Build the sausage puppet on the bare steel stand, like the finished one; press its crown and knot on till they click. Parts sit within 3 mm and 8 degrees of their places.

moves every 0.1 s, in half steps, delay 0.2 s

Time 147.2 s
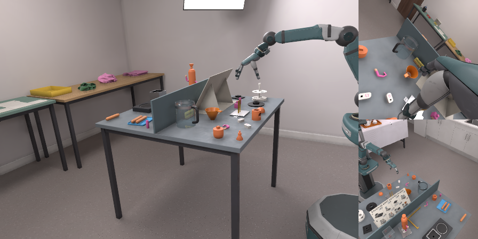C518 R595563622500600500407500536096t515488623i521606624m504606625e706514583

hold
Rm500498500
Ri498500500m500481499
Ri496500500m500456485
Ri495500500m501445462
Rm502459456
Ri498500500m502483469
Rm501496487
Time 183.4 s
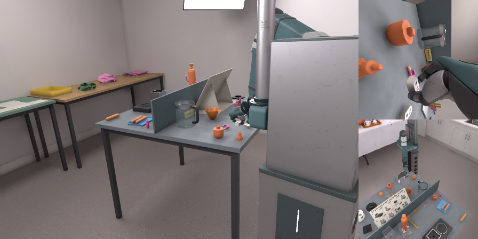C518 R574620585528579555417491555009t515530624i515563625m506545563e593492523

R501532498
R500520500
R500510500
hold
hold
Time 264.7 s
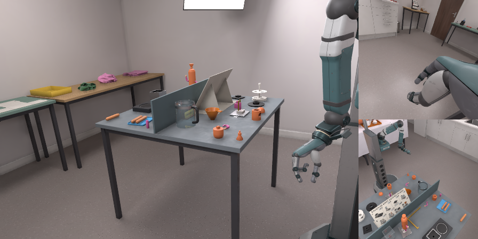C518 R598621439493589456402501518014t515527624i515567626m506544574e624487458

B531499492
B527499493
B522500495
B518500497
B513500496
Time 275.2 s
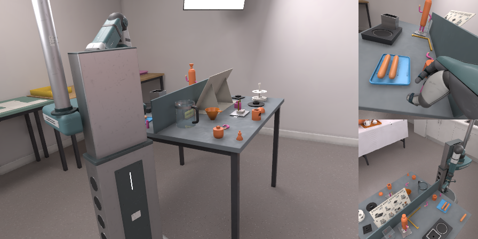C518 R432613626472590534578500563018t515524624i516570625m506544574e426479588

R528496498
hold
hold
R501500498
hold
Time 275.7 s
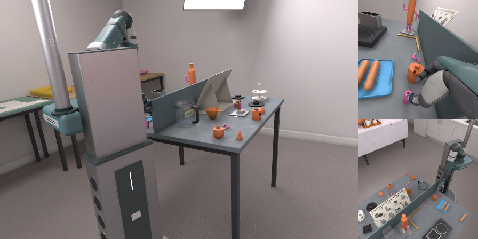C518 R444611626476590537583500555018t515524624i516570625m506544574e432477584

hold
R497518503
R495534506
R495538509500498500500
R496534507
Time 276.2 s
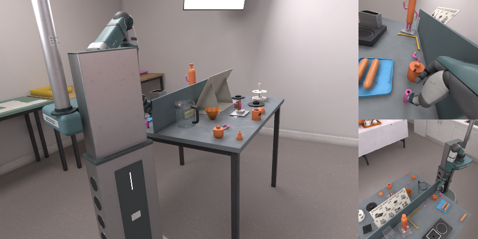C518 R444614626476590537583500555018t515524624i516570625m506544574e433479585

R496528505
R496524505500498500500
R497516503
hold
hold
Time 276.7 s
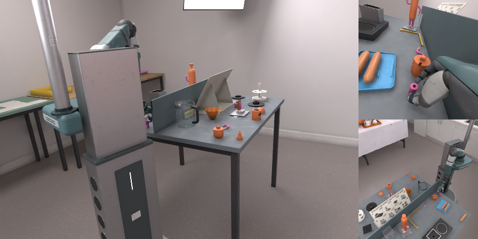C518 R443622628475590536582500557018t515524624i516570625m506544574e434488591

hold
Rt500505500i500495500
hold
Rt500505500i500495500
Rt500504500i500495500
Rt500504500i500495500
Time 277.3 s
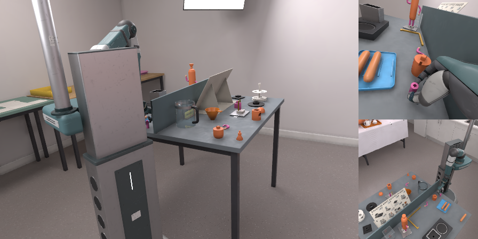C518 R443622628475590536582500557012t515528624i516566626m506544574e434488591

Rt500504500i500494500
Rt500504500i501494500
Rt500504499i501494498m500500499
Rt501511497i502489496m500500497
R500500500t501516495i502485494
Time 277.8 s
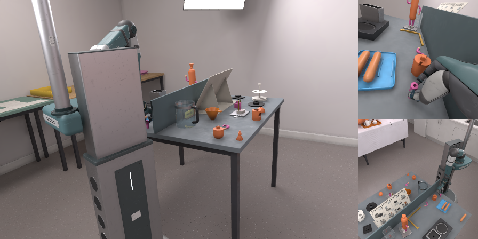C518 R443622628475590536582500557006t515531625i516560626m506544574e434488591

Rm500500497
Rt501517494i502485494m500500497
Rt502517494m500500497
Rm500500497
hold
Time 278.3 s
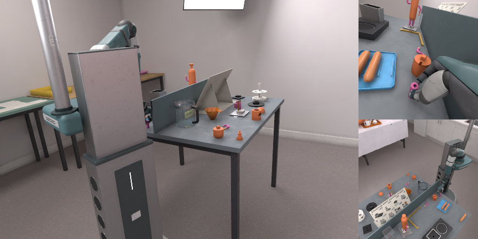C518 R443622628475590536582500557004t515533624i516559625m506544570e434488591

R500488500t502516495i503484494m500500497
R500468500
R498452506
R496440517500498500500m500500497
R491436535500494500500
